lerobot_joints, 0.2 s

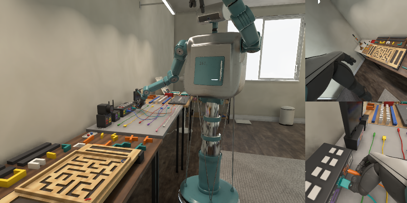R joints -33 26 52 61 19 -44 130, -25 -752 30, 48 -42 -77, -88 -28 -39, 8, tips 17 30 106, 18 64 108, 7 43 74. L joints 106 2 -36 55 37 -113 30, 559 99 687, 0 0 -100, -100 0 0, 96, tips 15 12 123, 21 -106 124, 4 -106 125. Torso joints 469. Base. Camera 1432 473 436, -80 -57 -18, -58 82 0
{"right_j1.pos": -33.3, "right_j2.pos": 26.3, "right_j3.pos": 52.3, "right_j4.pos": 60.7, "right_j5.pos": 19.1, "right_j6.pos": -43.9, "right_j7.pos": 130.1, "right_grip.pos": 9, "right_thumb_x.pos": 17.3, "right_thumb_y.pos": 30.3, "right_thumb_z.pos": 106.3, "right_index_x.pos": 17.6, "right_index_y.pos": 64.0, "right_index_z.pos": 107.7, "right_middle_x.pos": 6.6, "right_middle_y.pos": 43.3, "right_middle_z.pos": 74.0, "left_j1.pos": 106.5, "left_j2.pos": 1.8, "left_j3.pos": -35.8, "left_j4.pos": 55.4, "left_j5.pos": 36.9, "left_j6.pos": -113.3, "left_j7.pos": 30.3, "left_grip.pos": 100, "left_thumb_x.pos": 15.2, "left_thumb_y.pos": 12.0, "left_thumb_z.pos": 123.1, "left_index_x.pos": 21.2, "left_index_y.pos": -105.7, "left_index_z.pos": 124.2, "left_middle_x.pos": 4.1, "left_middle_y.pos": -106.2, "left_middle_z.pos": 125.3, "t1.pos": 469.1, "forward.pos": 0.0, "left.pos": 0.0, "turn_left.pos": 0.0}

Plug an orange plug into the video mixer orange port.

{"right_j1.pos": -34.2, "right_j2.pos": 27.6, "right_j3.pos": 52.5, "right_j4.pos": 58.5, "right_j5.pos": 26.4, "right_j6.pos": -42.6, "right_j7.pos": 125.0, "right_grip.pos": 10, "right_thumb_x.pos": 17.3, "right_thumb_y.pos": 29.3, "right_thumb_z.pos": 106.3, "right_index_x.pos": 17.4, "right_index_y.pos": 64.0, "right_index_z.pos": 107.6, "right_middle_x.pos": 6.6, "right_middle_y.pos": 43.5, "right_middle_z.pos": 73.5, "left_j1.pos": 106.5, "left_j2.pos": 1.8, "left_j3.pos": -35.7, "left_j4.pos": 55.4, "left_j5.pos": 36.9, "left_j6.pos": -113.3, "left_j7.pos": 30.4, "left_grip.pos": 100, "left_thumb_x.pos": 15.2, "left_thumb_y.pos": 12.0, "left_thumb_z.pos": 123.1, "left_index_x.pos": 21.2, "left_index_y.pos": -105.7, "left_index_z.pos": 124.2, "left_middle_x.pos": 4.1, "left_middle_y.pos": -106.2, "left_middle_z.pos": 125.3, "t1.pos": 469.2, "forward.pos": 0.0, "left.pos": 0.0, "turn_left.pos": 0.0}
